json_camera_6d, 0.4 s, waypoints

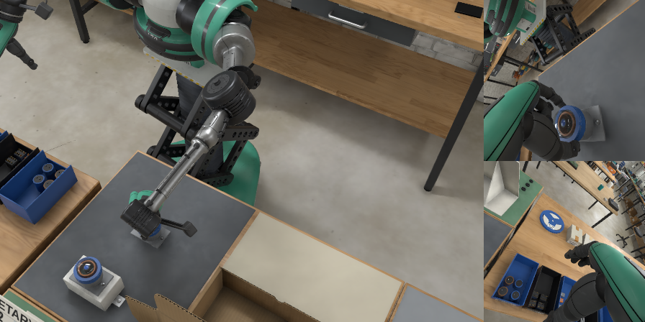R -507 -180 1163, 0 62 78, -63 61 -48, 96, tips 15 -12 123, 21 106 124, 4 106 125, -13 107 122, -28 104 102. L -223 150 1272, -26 58 78, -14 77 -62, 36, tips 14 -12 124, 16 -81 125, 6 -45 62, -10 -43 56, -22 -42 51. Base. Camera 2017, 0 -62 -78
{"right": {"position": [-0.507, -0.180, 1.163], "rotation": [0.779, 0.491, -0.390, -0.627, 0.612, -0.482], "gripper": 0.096, "thumb": [0.015, -0.012, 0.123], "index": [0.021, 0.106, 0.124], "middle": [0.004, 0.106, 0.125], "ring": [-0.013, 0.107, 0.122], "little": [-0.028, 0.104, 0.102]}, "left": {"position": [-0.223, 0.150, 1.272], "rotation": [0.956, 0.265, 0.123, -0.135, 0.774, -0.619], "gripper": 0.036, "thumb": [0.014, -0.012, 0.124], "index": [0.016, -0.081, 0.125], "middle": [0.006, -0.045, 0.062], "ring": [-0.010, -0.043, 0.056], "little": [-0.022, -0.042, 0.051]}, "base": [0.000, 0.000, 0.000]}

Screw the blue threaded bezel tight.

{"right": {"position": [-0.507, -0.180, 1.163], "rotation": [0.779, 0.491, -0.390, -0.627, 0.612, -0.482], "gripper": 0.096, "thumb": [0.015, -0.012, 0.123], "index": [0.021, 0.106, 0.124], "middle": [0.004, 0.106, 0.125], "ring": [-0.013, 0.107, 0.122], "little": [-0.028, 0.104, 0.102]}, "left": {"position": [-0.224, 0.149, 1.272], "rotation": [0.934, -0.151, 0.323, 0.324, 0.739, -0.591], "gripper": 0.040, "thumb": [0.014, -0.010, 0.124], "index": [0.016, -0.083, 0.125], "middle": [0.006, -0.045, 0.063], "ring": [-0.010, -0.043, 0.056], "little": [-0.021, -0.041, 0.051]}, "base": [0.000, 0.000, 0.000]}
